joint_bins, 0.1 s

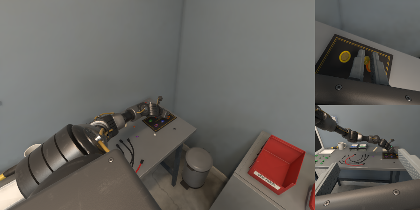R joints 57 44 -40 105 -52 43 -125, 482 -114 413, -20 98 -7, 97 21 15, 110. L joints 21 49 -17 64 -22 -20 -123, 641 624 43, 77 17 -61, 21 -98 0, 13. Torso joints 851. Camera 105 67 710, 50 61 -61, 78 -63 0

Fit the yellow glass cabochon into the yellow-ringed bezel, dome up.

128 128 128 128 128 128 128 255 131 127 128 120 131 128 128 26 128
